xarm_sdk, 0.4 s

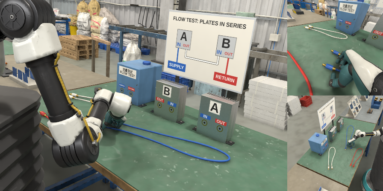R 446 -242 826, 7 50 -86, 99 -15 0, 21, tips 16 21 107, 17 71 108, 6 44 75, -10 40 66, -21 39 60. Base. Camera -581 -549 1347, 94 14 -33, 17 -98 7
arm.set_servo_cartesian([446.4, -241.9, 825.6, 179.9, -30.2, 81.7])
arm.set_gripper_position(188)
arm.move_thumb(16.3, 20.9, 106.9)
arm.move_index(16.7, 70.6, 108.2)
arm.move_middle(6.2, 43.7, 74.7)
arm.move_ring(-9.9, 40.3, 66.2)
arm.move_little(-20.7, 38.8, 59.6)
base.move(0.0, 0.0, 0.0)

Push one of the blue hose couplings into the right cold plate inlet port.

arm.set_servo_cartesian([442.1, -238.4, 819.9, 179.9, -30.2, 81.7])
arm.set_gripper_position(158)
arm.move_thumb(17.0, 23.0, 106.4)
arm.move_index(16.7, 67.6, 107.2)
arm.move_middle(7.0, 43.7, 74.2)
arm.move_ring(-9.9, 40.3, 66.4)
arm.move_little(-20.6, 39.0, 59.5)
base.move(0.1, 0.0, 0.0)
